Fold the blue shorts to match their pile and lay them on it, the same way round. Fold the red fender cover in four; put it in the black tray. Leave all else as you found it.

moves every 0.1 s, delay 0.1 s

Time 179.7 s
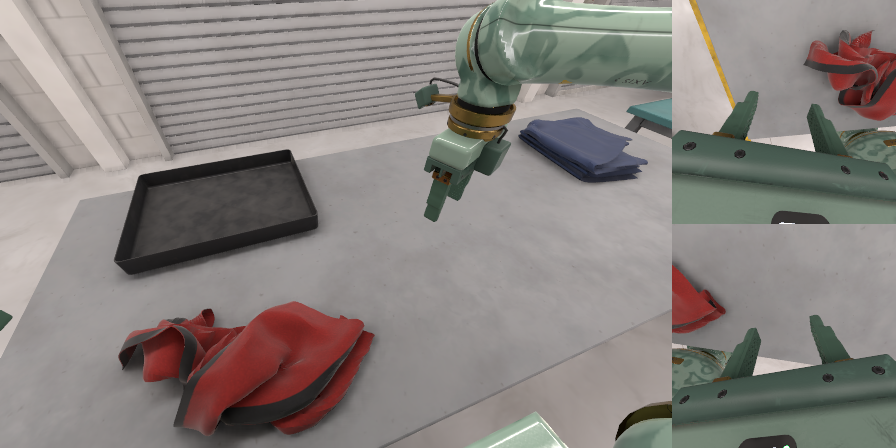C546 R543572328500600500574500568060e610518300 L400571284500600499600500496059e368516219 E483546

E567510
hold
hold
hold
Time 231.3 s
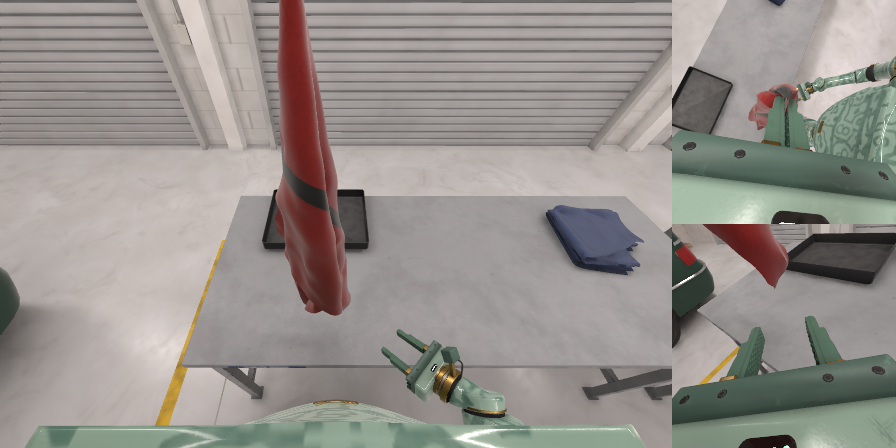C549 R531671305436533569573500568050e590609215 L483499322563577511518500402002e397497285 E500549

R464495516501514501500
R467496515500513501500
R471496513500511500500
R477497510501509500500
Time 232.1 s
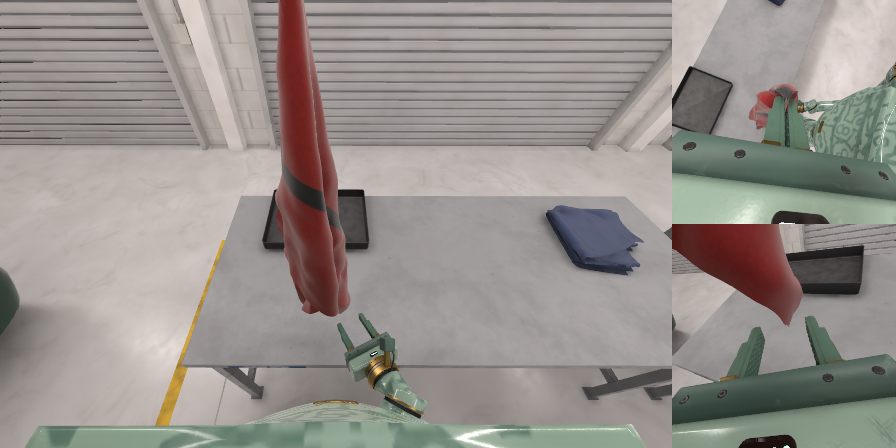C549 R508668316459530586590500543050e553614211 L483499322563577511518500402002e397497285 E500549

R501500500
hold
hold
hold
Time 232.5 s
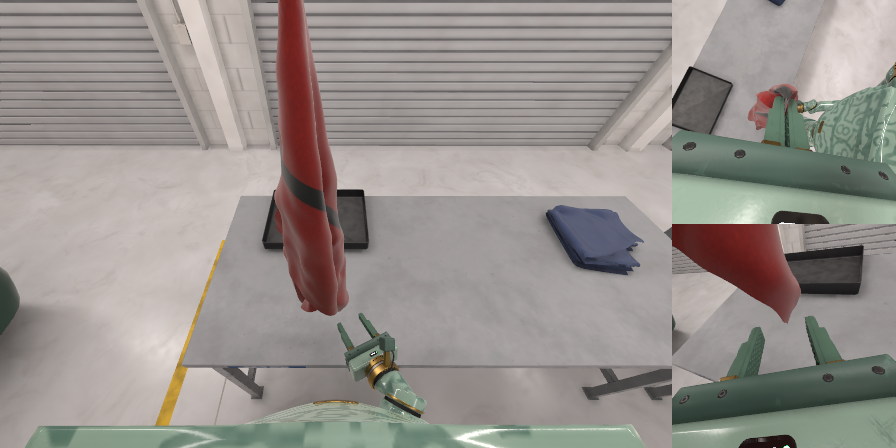C549 R508668316459530586590500543050e552614211 L483499322563577511518500402002e397497285 E500549

hold
hold
hold
hold
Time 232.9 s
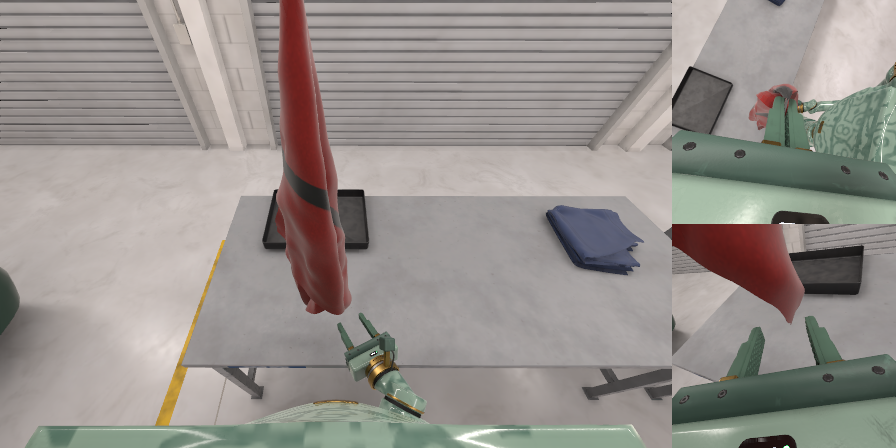C549 R508668316459530586590500543050e553614211 L483499322563577511518500402002e397497285 E500549

hold
hold
hold
hold
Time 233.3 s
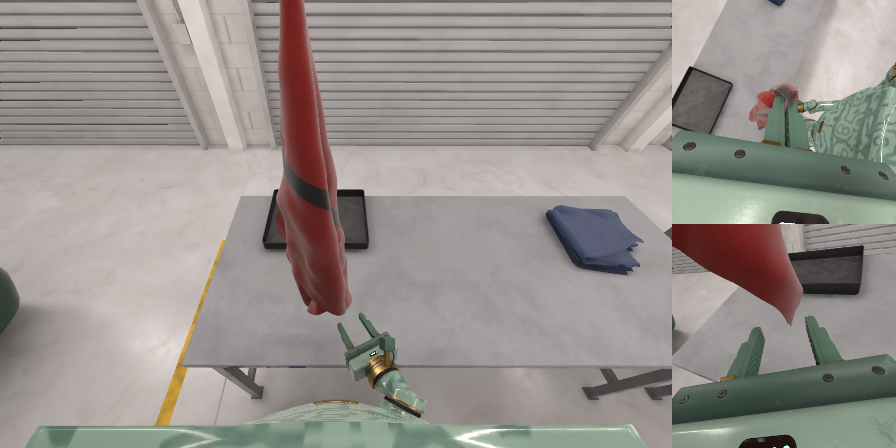C549 R508668316459530586590500543050e553614211 L483499322563577511518500402002e397497285 E500549

hold
hold
hold
hold
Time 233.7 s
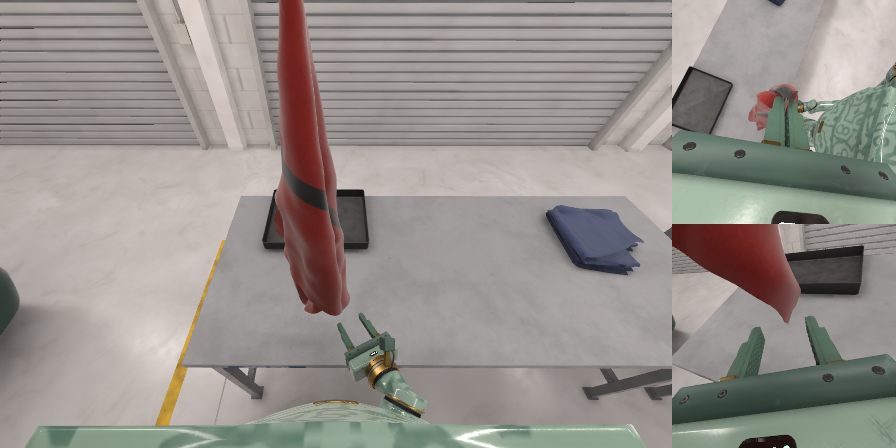C549 R508668316459530586590500543050e553614211 L483499322563577511518500402002e397497285 E500549

hold
hold
hold
hold
hold
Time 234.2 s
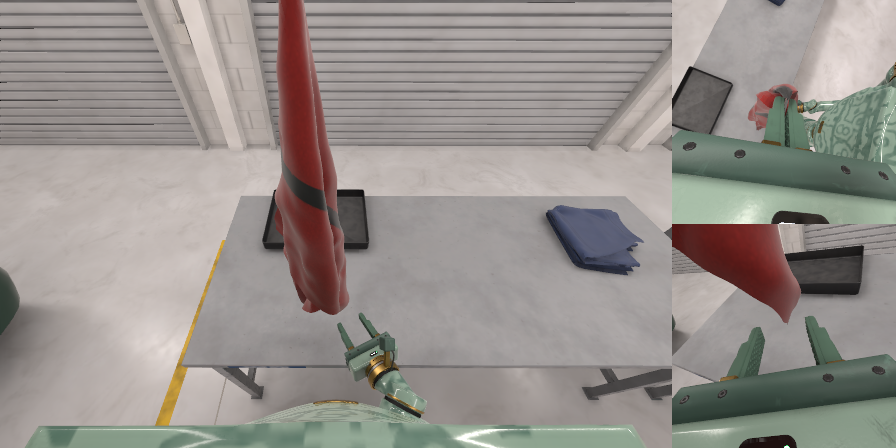C549 R508668316459530586590500543050e553614211 L483499322563577511518500402002e397497285 E500549

hold
hold
hold
hold
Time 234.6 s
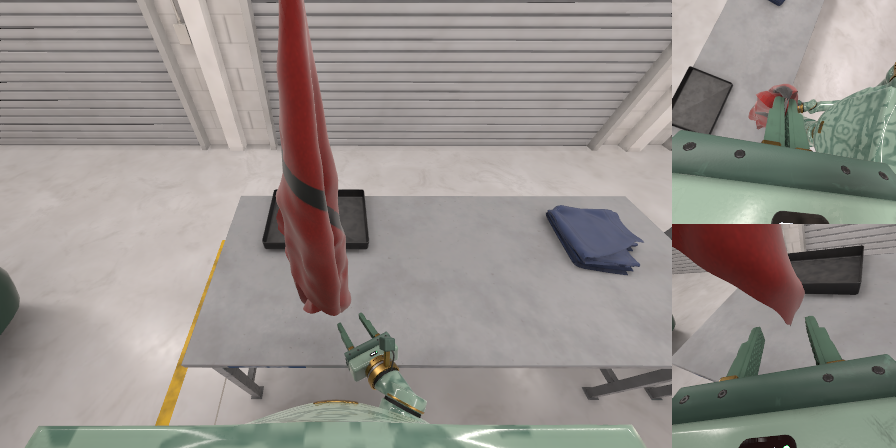C549 R508668316459530586590500543050e553614211 L483499322563577511518500402002e397497285 E500549

hold
hold
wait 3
Re505501501
hold
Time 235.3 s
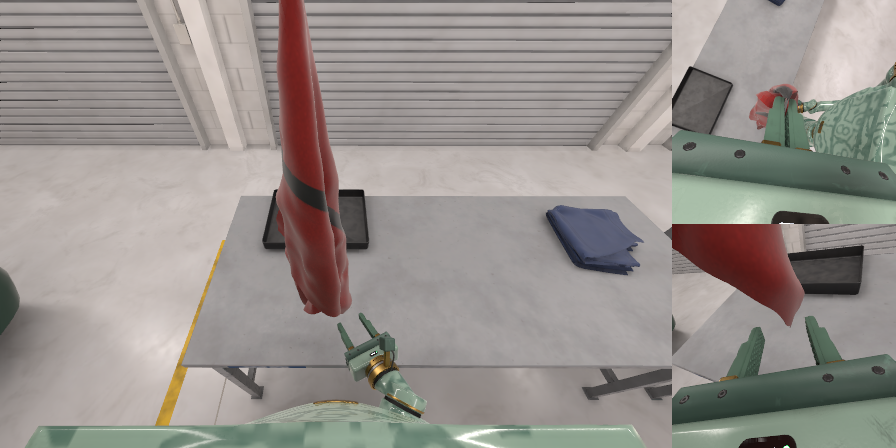C549 R508668316459530586590500543050e553614211 L483499322563577511518500402002e397497285 E500549

Re508501502
hold
Re508501503
hold
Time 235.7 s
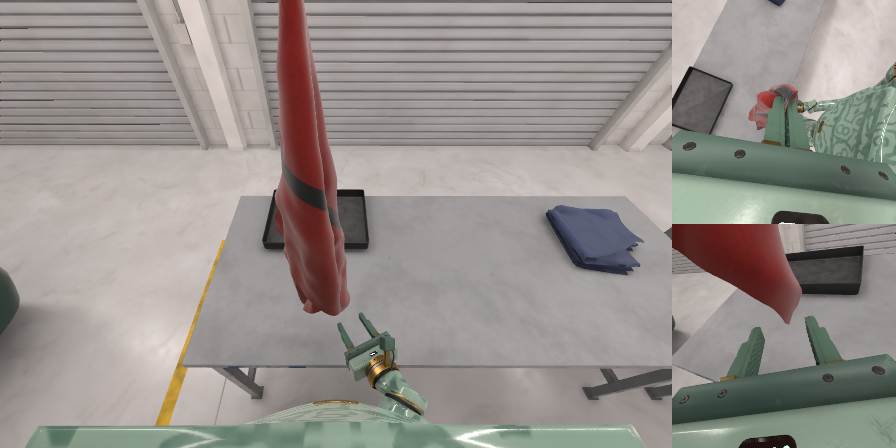C549 R508668316459530586590500543050e555614212 L483499322563577511518500402002e397497285 E500549

Re507501502
R499500501
R498503508
R495505515
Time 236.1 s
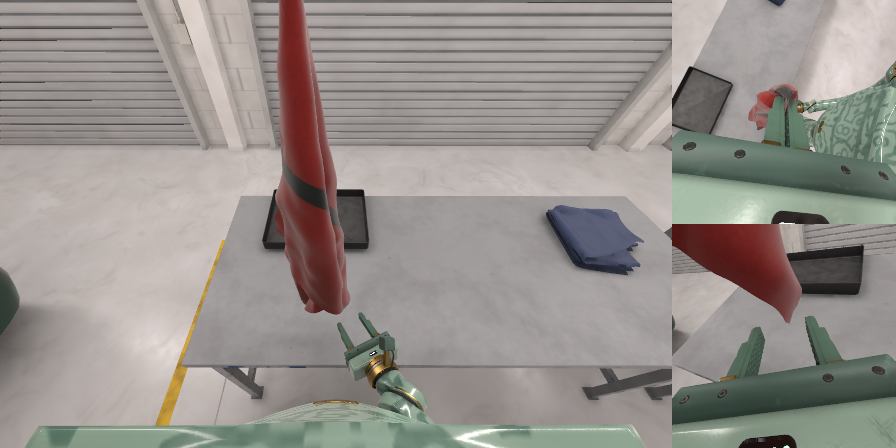C549 R508669316459530586590500543050e558615213 L483499322563577511518500402002e397497285 E500549

R493508522499500499500
R492510526e494505530
R492510526
R494508522
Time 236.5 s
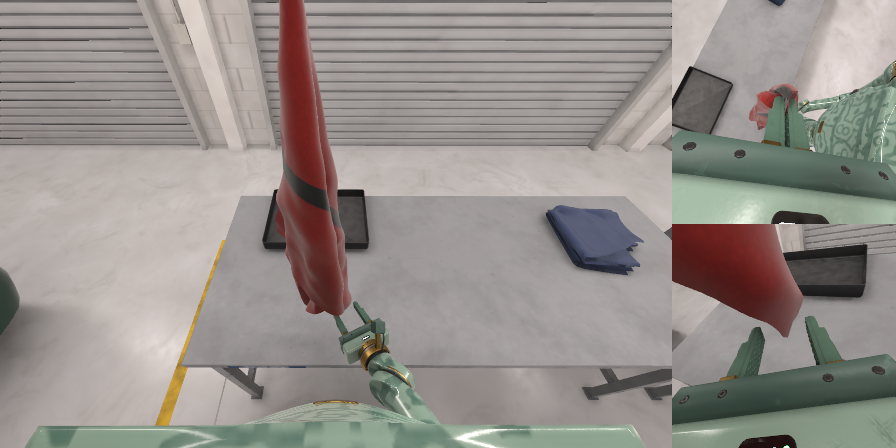C549 R505672327459531586590500543050e555617223 L483499322563577511518500402002e397497285 E500549

R495506516
R496504510
R498502505
hold
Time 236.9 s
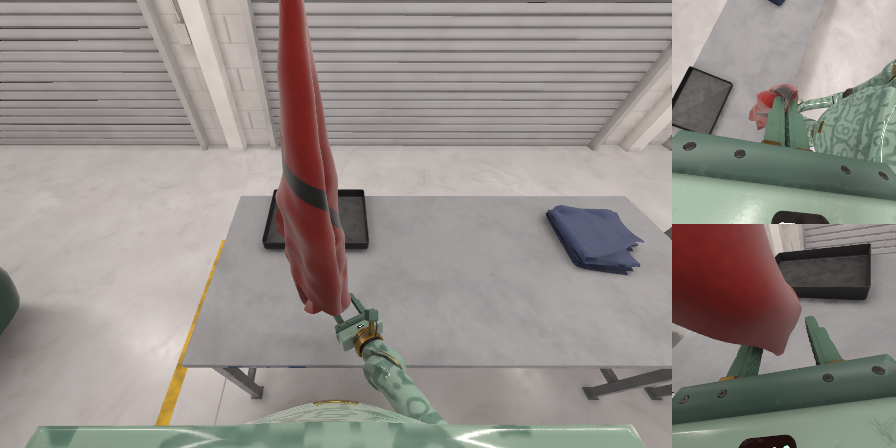C549 R503675333459531586590500543050e552617232 L483499322563577511518500402002e397497285 E500549

hold
hold
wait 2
R500499500500500500460
R500499500500500500460
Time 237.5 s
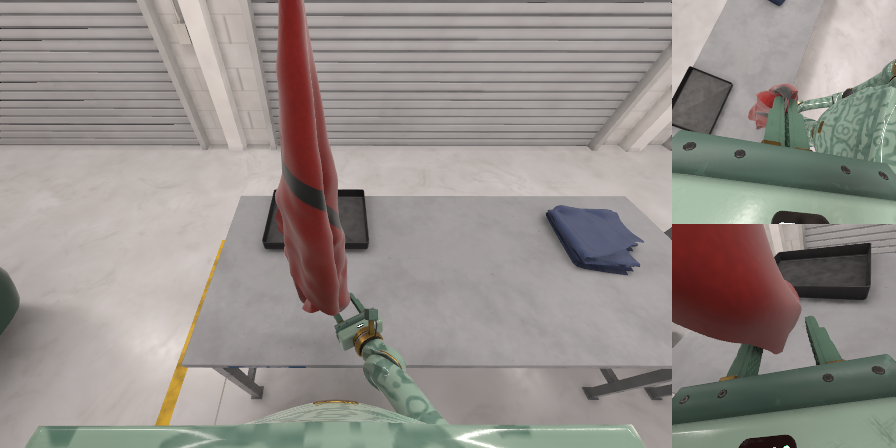C549 R503675333459531586590500543050e552617233 L483499322563577511518500402002e397497285 E500549

R501500499500500500460
R500500499500500500493
R500499500500500500495
R500499500
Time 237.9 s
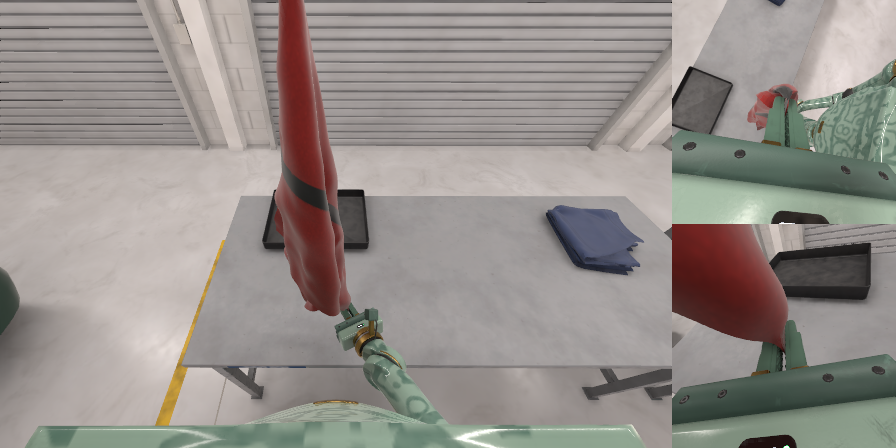C549 R503675333459531586590500543006e552617232 L483499322563577511518500402002e397497285 E500549

hold
hold
hold
hold
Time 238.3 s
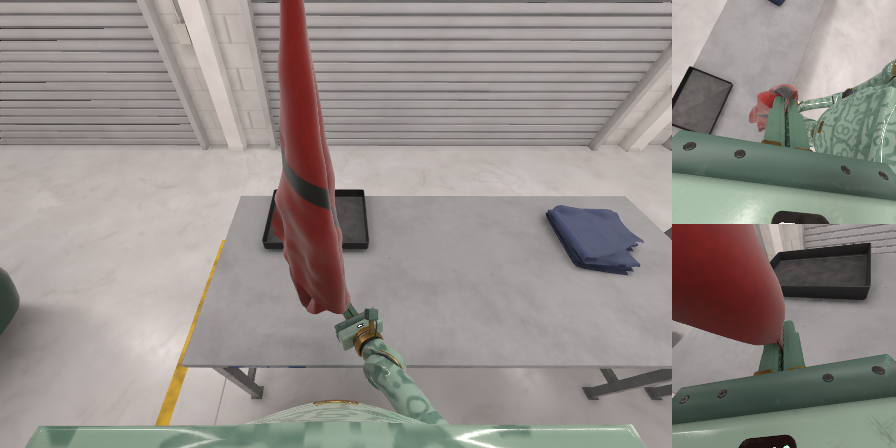C549 R503675333459532586590500543002e552617232 L483499322563577511518500402002e397497285 E500549

hold
hold
hold
hold
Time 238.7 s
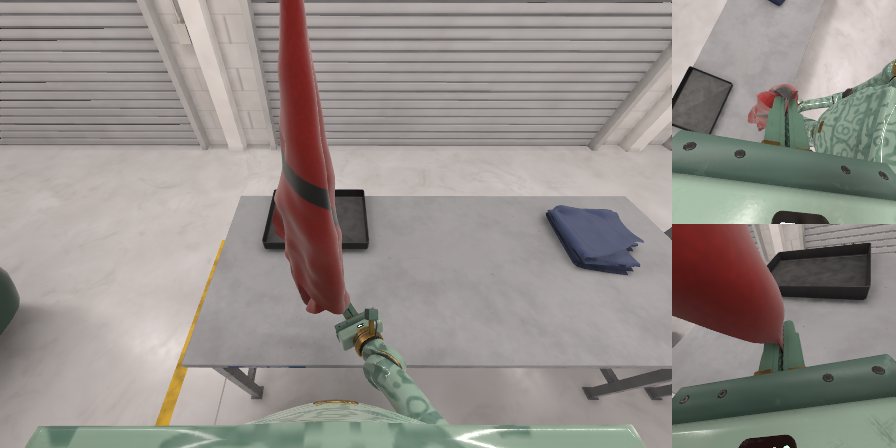C549 R503675333459532586590500543002e552617232 L483499322563577511518500402002e397497285 E500549

hold
hold
hold
hold
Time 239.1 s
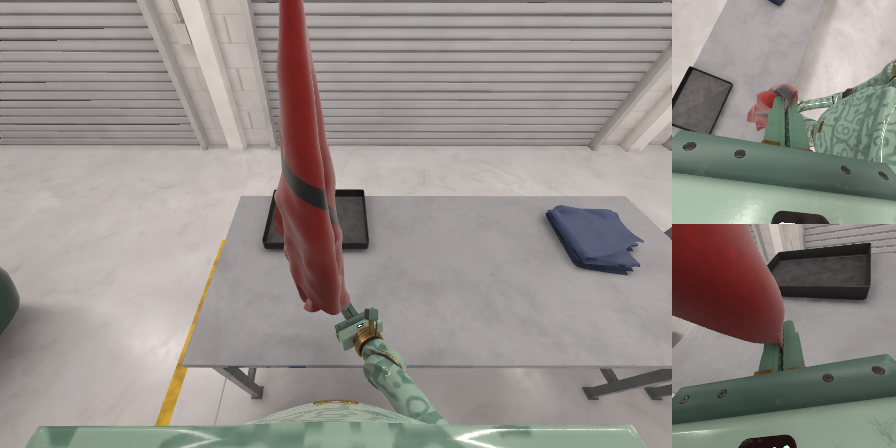C549 R503675333459532586590500543002e552617232 L483499322563577511518500402002e397497285 E500549

hold
hold
hold
hold
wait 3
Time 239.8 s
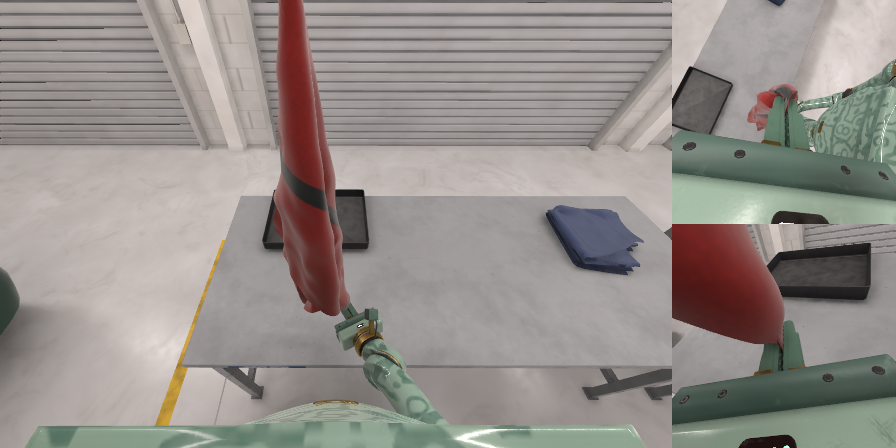C549 R503675333459532586590500543002e552617232 L483499322563577511518500402002e397497285 E500549

hold
hold
hold
hold
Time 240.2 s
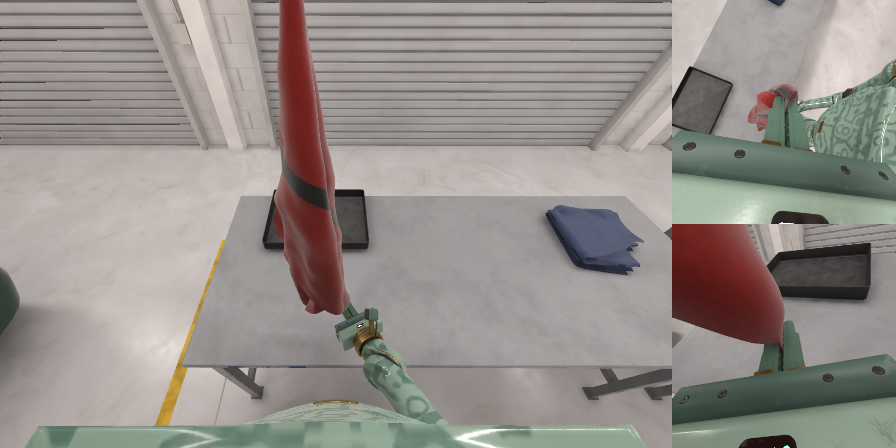C549 R503675333459532586590500543002e552617232 L483499322563577511518500402002e397497285 E500549

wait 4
R510500501500499497500 L491504501501499500500
R520499504499497494500 L481508504501498499500
R529498505499496492500 L472513506500497499500
R535496507499495489500 L466518508500496499500
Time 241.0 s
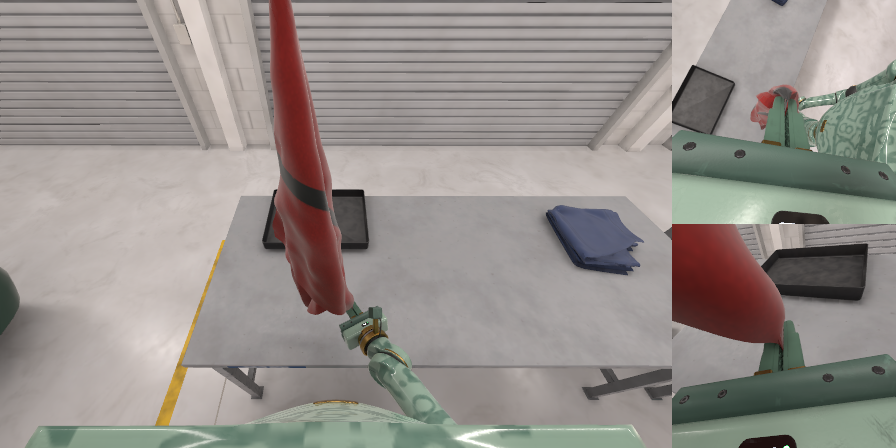C549 R507675334459534585589496545002e556618233 L479501323564576513520500402002e393499284 E500549

R538495507498495488500 L464520509500496498500
R539494507498495488500 L464521509500496499500
R537494507499495489500 L465522508500496500500
R536493507499494488500 L466524508500496500500
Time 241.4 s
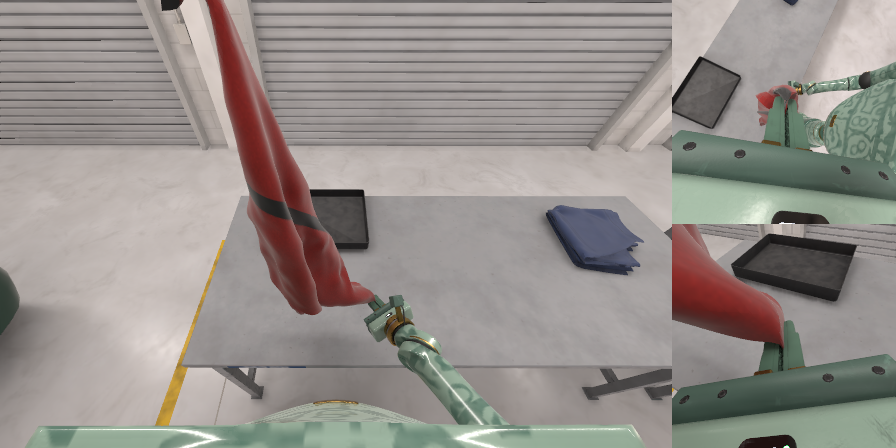C549 R523673337460543581584483551002e573616234 L464510326564575517526500403002e382509279 E500549

R536491507498494488500 L467525508500497501500
R536489507498495489500 L466526509499497502500
R534488506498495489500 L468527509499497502500
R533486507498495488500 L469529509500497502500
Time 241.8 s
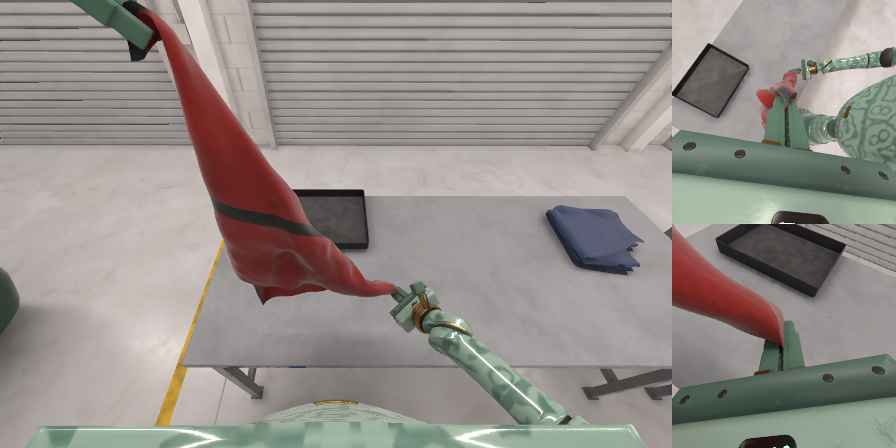C549 R539669340462552576576470558002e591611240 L449521330562575520531500405002e374518273 E500549

R531485507498495488500 L471530509499498503500
R530484506498495488500 L472531509498499505500e493509491
R529483506499494489500 L473533509498500506500
R528481506499494489500 L474534509498501507500
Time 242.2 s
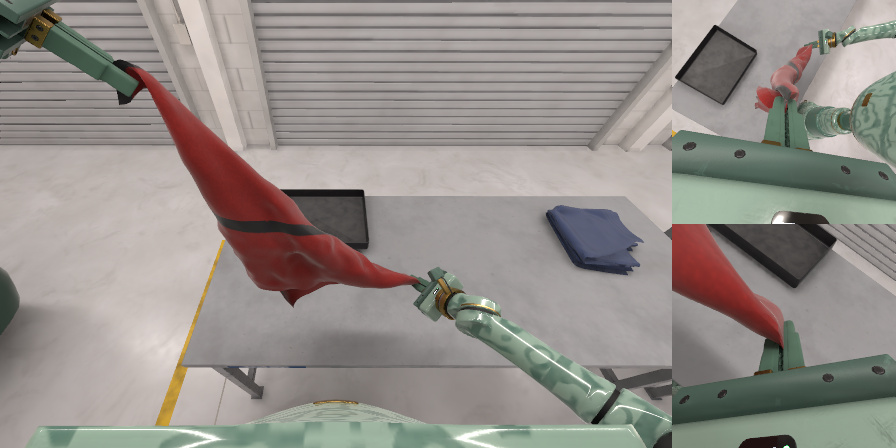C549 R553662343466560572565459564002e605602246 L436535334558579521534500406002e370524269 E500549

R527479506498495489500 L476536510498501507500
R525478506498495488500 L478536510498502507500
R523477506498495488500 L479537510498503508500
R521477507498495489500 L480538510498503510500
